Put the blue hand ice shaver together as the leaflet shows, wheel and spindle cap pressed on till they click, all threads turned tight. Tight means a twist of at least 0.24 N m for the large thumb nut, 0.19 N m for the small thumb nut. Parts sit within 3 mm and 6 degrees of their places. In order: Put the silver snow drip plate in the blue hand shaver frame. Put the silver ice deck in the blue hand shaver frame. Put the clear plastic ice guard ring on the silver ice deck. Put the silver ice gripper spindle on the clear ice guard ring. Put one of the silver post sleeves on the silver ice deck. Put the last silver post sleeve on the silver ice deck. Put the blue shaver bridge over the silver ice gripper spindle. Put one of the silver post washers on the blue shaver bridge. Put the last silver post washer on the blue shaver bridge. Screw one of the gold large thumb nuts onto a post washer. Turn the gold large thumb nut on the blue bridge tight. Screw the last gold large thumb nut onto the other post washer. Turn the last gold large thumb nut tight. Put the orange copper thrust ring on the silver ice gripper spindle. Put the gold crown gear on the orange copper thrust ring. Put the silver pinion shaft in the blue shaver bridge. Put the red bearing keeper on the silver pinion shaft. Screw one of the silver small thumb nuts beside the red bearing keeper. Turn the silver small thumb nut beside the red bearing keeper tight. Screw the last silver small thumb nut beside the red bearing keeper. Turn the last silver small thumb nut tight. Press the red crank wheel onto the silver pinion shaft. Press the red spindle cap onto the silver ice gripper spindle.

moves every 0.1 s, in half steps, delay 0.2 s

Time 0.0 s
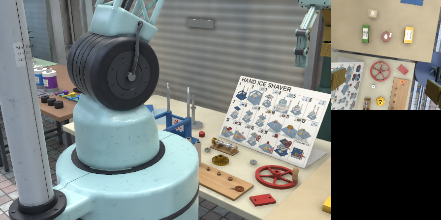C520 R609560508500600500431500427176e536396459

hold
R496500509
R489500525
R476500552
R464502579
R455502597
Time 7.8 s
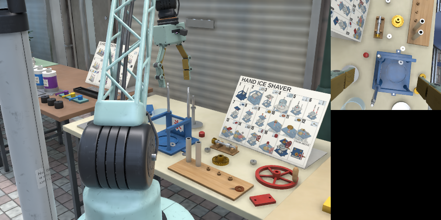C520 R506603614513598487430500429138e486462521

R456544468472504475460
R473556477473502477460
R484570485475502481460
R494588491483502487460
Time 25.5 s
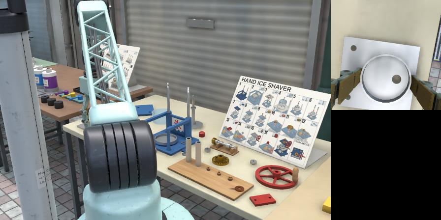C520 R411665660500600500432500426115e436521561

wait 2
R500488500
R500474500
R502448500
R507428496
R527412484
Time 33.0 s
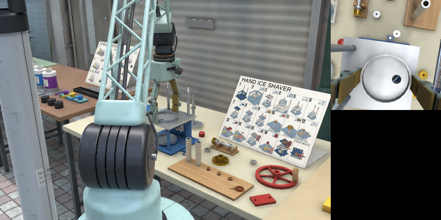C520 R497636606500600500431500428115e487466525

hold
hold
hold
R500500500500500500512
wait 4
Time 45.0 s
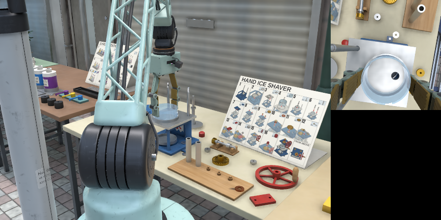C520 R497629606500600500431500428105e486463521

hold
hold
hold
R500484502
R500466502
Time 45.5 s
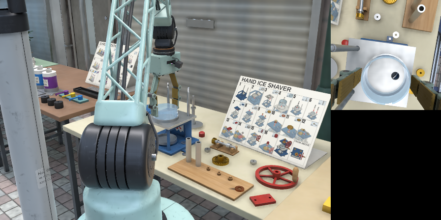C520 R497629606500600500431500428118e486463521

R500446502
R503440505500500500460
R511440514500500500460
R518448525500500500460
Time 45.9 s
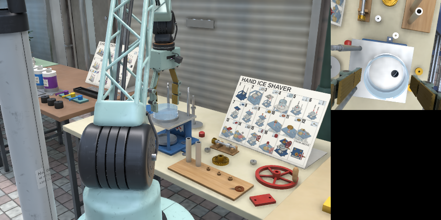C520 R497623606500600501431500428118e486460518

R526462537498500500460
R533470548498500500460
R545476566498500500460
R556476578
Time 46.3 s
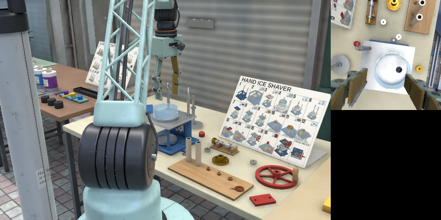C520 R500611611500600501431500428085e487458515

R558482582
R551486575
R547494568
R544506562
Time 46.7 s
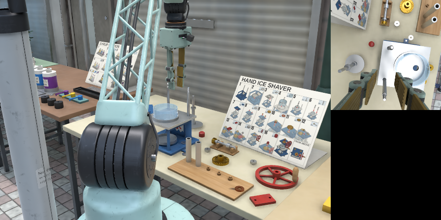C520 R511606626499600499431499428045e493466524

R542520561503500497500
R540534561
R541548559
R541556559
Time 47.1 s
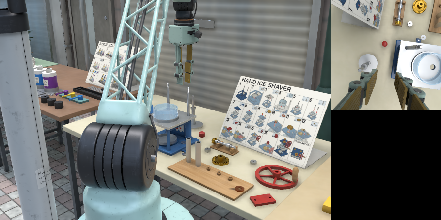C520 R520606640499600499431499428045e498476534

R538556551
R530548543
R521532530
R512520520
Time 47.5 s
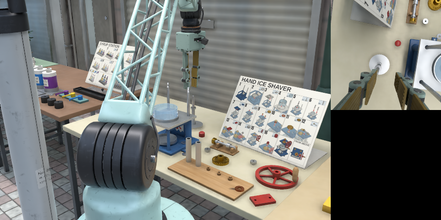C520 R529617653499600498431498428045e504494547

hold
hold
hold
hold
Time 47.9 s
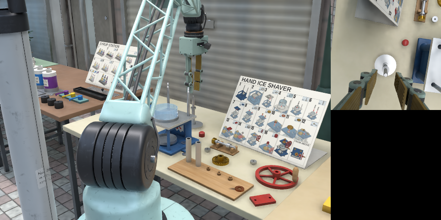C520 R531621656500600499431499428045e505496549

R500514500
R500526502
R500546502500498500500
R500554502
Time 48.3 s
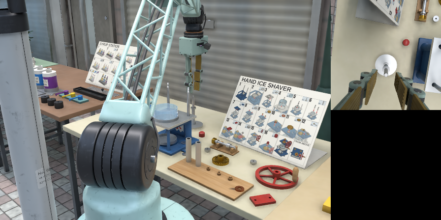C520 R531621656500600500431500428045e505496548

R500552500
R500542500
R500526500
R500516500
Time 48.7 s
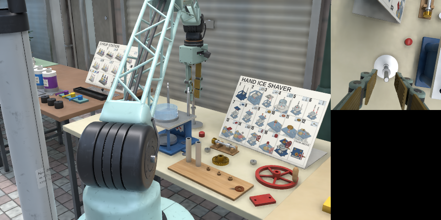C520 R531632656500600500431500427045e506500551

hold
R500502500
hold
R500500500500500500460
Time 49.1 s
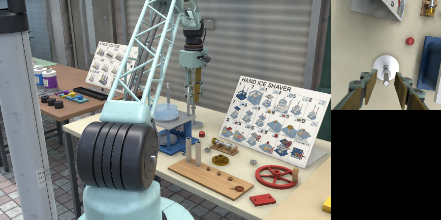C520 R531636656500600500431500427045e506502552

R500500500500500500460
R500500500500500500460
R500500500500500500464
hold
hold
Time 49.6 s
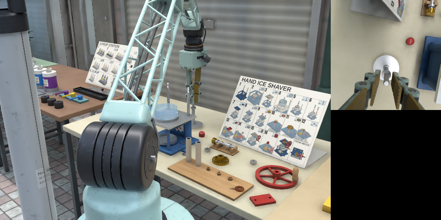C520 R531636656500600500431500427022e506502552

hold
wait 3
R500488500
R500472500
R498446498
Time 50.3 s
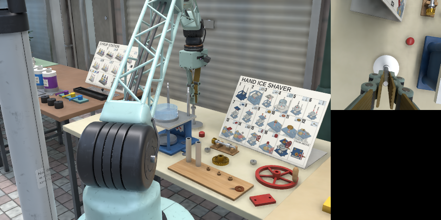C520 R531636656500600500431500427011e506502552

R494422493
R488402480
R480392472
R476386464
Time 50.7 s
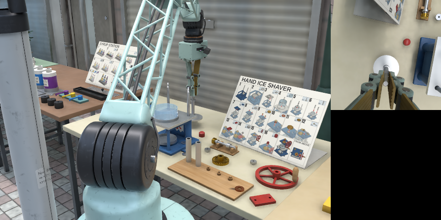C520 R530623655500600500431500427011e505497549

R474384463
R474386463
R474386465
R476388464
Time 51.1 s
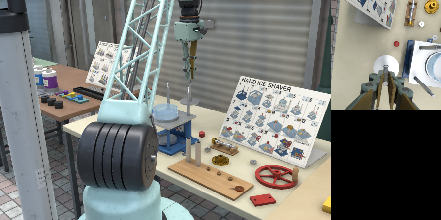C520 R525600648500600501431501427011e501482538

R476390462
R476398464
R476410466
R477430468
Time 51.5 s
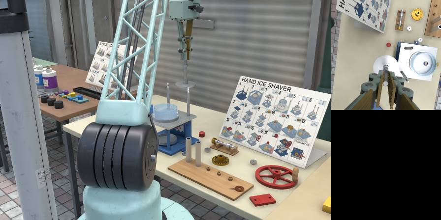C520 R520576640500600501431501427011e496469527

R474448465
R471470459
R467486452
R464506446
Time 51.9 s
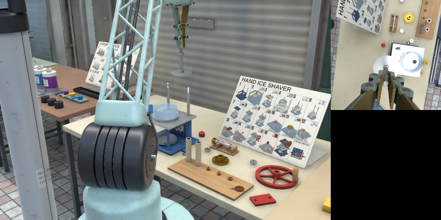C520 R515563633500600501431501427011e493461518

R461524441
R458546439
R456560440
R456570440
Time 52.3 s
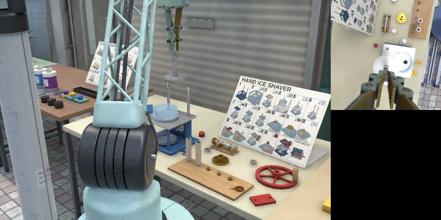C520 R507566621501600502431502427011e488453508

R462570445
R472564457
R482554471
R491538486
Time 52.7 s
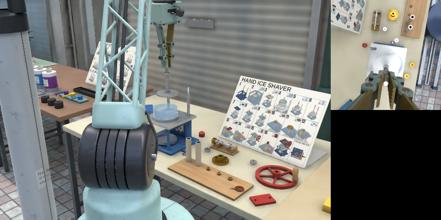C520 R499582609501600501431502427011e484448501

R497524495
R500510500
hold
hold
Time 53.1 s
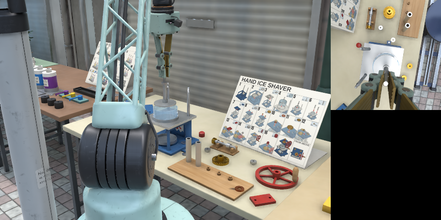C520 R497589606500600500431500427011e484449502

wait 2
R500500500
R500504500
R498504500
R498504500
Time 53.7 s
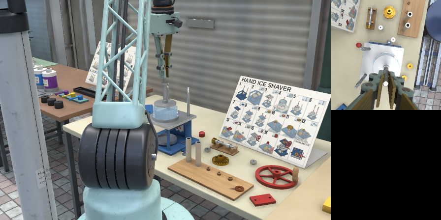C520 R497589606500600500431500427011e484449503

R500506500
R500510500
R500510500
R500506500
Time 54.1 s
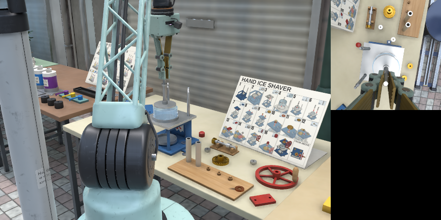C520 R497591606500600500431500427011e484449503

R500502500
hold
R500498500
hold
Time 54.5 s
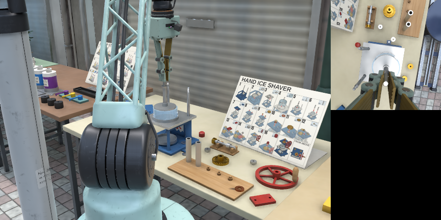C520 R497593606500600500431500427011e484450504

R500502500
R500516500
R500534500
R500546500
R500546498
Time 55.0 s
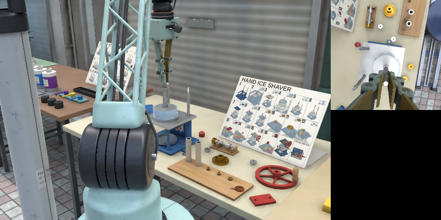C520 R497595606500600500431500427011e484450505

R500534500
R500520500
hold
hold
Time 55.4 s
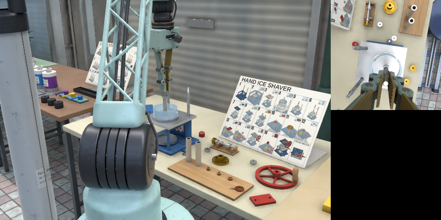C520 R497604606500600500431500427011e484453509

R500500500500502500500
hold
hold
R500502500500500500525
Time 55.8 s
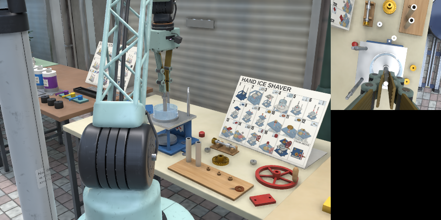C520 R497605606500600500431500428011e484453509

hold
hold
hold
hold
hold
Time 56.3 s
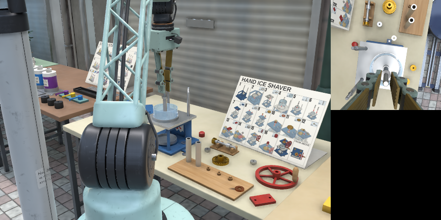C520 R497605606500600500431500428030e484453509

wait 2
R500484500
R500464500
R502436498
R502424498500500500508
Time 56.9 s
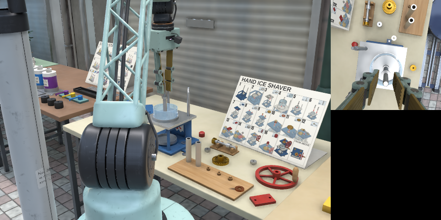C520 R497604606500600500431500428036e484453509

R504432491
R507454484
R515490472
R520522459
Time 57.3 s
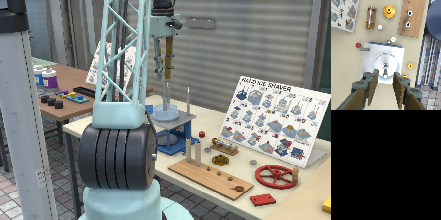C520 R497590605500600501431501428037e484448502

R528554441
R535572427
R540582420
R540584420
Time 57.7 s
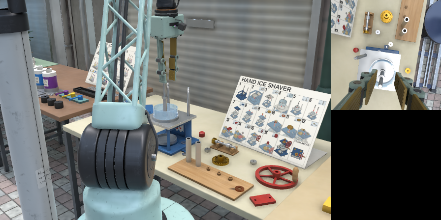C520 R501593597500600501431500428044e486446497

R538584420
R538582418
R537580423
R536574429
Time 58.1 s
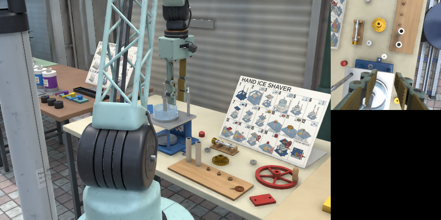C520 R511613578499600501431500428044e492446495

R528562441
R522548452498500498500
R514530468
R508518482
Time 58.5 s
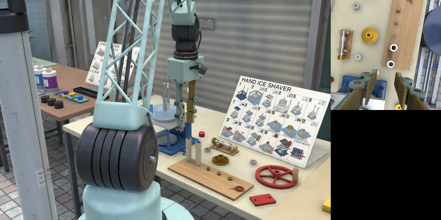C520 R517627565499600501431500428044e497447497

R502508491
R502504498
hold
hold
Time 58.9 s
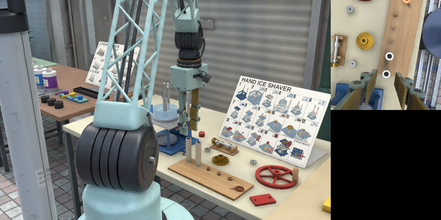C520 R519632560499600501431500428044e500448498

R500520500
R498540500
R498556500
R498554498
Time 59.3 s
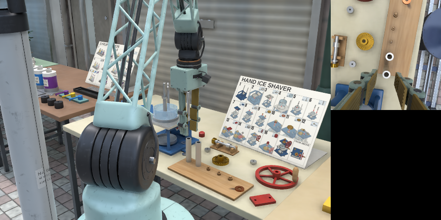C520 R519633560500600500431500428044e500449499

R500542500
R500526500
hold
R500504500
